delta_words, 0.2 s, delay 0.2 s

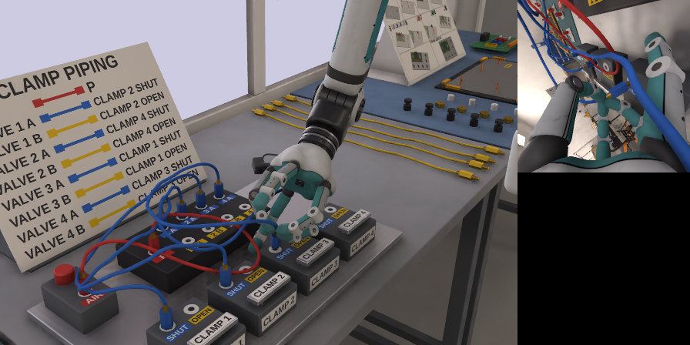R 20 464 724, -42 53 -73, 90 30 -31, 1, tips 0 -8 133, 89 -29 146, 5 8 132, -6 7 133, -89 -28 145. Base. Camera 558, 0 45 89, 100 1 0

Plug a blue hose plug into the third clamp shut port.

R left 1 away 15 tipaway 5 ccw 1 tipright 1 close 1t500511491i499500500m495491493r507492492l500500500 B500500500
